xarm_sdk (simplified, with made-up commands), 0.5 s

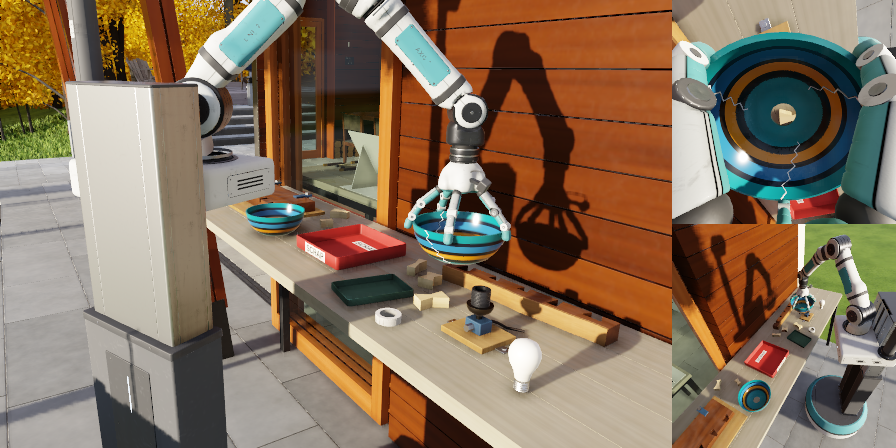R 381 -441 212, 0 -1 -100, 11 99 -1, 158, tips 0 -107 135, 103 -34 135, 64 88 135, -63 87 135, -103 -34 135. Base. Camera -669 -878 547, 78 57 -28, 59 -81 1
arm.set_servo_cartesian([380.8, -441.3, 212.3, -179.7, -0.1, 173.8])
arm.set_gripper_position(850)
arm.move_thumb(0.0, -106.8, 134.8)
arm.move_index(102.9, -34.3, 134.6)
arm.move_middle(63.7, 87.7, 134.6)
arm.move_ring(-63.4, 86.9, 134.9)
arm.move_little(-102.9, -34.0, 134.7)
base.move(0.0, 0.0, 0.0)

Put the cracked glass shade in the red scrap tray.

arm.set_servo_cartesian([448.0, -319.2, 208.4, -179.9, 0.0, 188.2])
arm.move_thumb(0.0, -98.9, 138.8)
arm.move_index(89.2, -28.1, 142.6)
arm.move_middle(53.9, 74.4, 143.3)
arm.move_ring(-53.4, 74.9, 142.9)
arm.move_little(-89.9, -28.0, 141.7)
base.move(-0.1, 0.1, 0.0)
